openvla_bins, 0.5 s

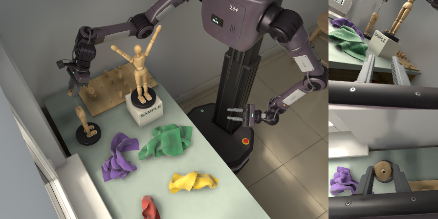R -391 -77 1419, -40 72 57, -55 -69 48, 33. L 326 22 1653, -99 -10 -5, 9 -98 17, 30. Base. Camera 2207, -2 -58 -82

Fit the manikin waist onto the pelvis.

128 136 138 128 128 128 53 128 128 128 128 128 128 69 128 128 128
